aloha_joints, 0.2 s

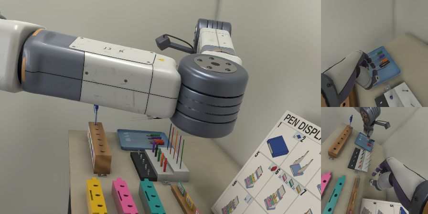R joints 84 36 -75 95 87 -65 0, 577 -56 1003, 0 0 -100, 52 86 0, 3, tips 15 34 124, 16 60 125, 6 44 74, -10 40 66, -21 39 60. L joints 66 40 -70 89 35 -94 117, 659 282 881, 24 -15 -96, -36 -93 6, 0, tips 18 -37 106, 19 -56 108, 6 -44 64, -10 -40 57, -21 -41 52. Torso joints 659. Camera 12 -866 1245, 50 84 -23, 87 -48 13
[1.154, 0.700, -1.218, 1.547, 0.610, -1.645, 2.042, 0.00, 0.018, -0.037, 0.106, 0.019, -0.056, 0.108, 0.006, -0.044, 0.064, -0.010, -0.040, 0.057, -0.021, -0.041, 0.052, 1.469, 0.630, -1.317, 1.667, 1.512, -1.127, -0.006, 0.03, 0.015, 0.034, 0.124, 0.016, 0.060, 0.125, 0.006, 0.044, 0.074, -0.010, 0.040, 0.066, -0.021, 0.039, 0.060, 0.659]

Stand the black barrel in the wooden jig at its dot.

[1.119, 0.810, -1.207, 1.763, 0.543, -1.605, 2.201, 0.00, 0.018, -0.042, 0.104, 0.020, -0.050, 0.105, 0.006, -0.045, 0.063, -0.010, -0.041, 0.056, -0.021, -0.041, 0.052, 1.469, 0.629, -1.317, 1.666, 1.511, -1.128, -0.006, 0.03, 0.015, 0.034, 0.124, 0.015, 0.060, 0.125, 0.006, 0.043, 0.074, -0.010, 0.040, 0.066, -0.021, 0.039, 0.060, 0.659]
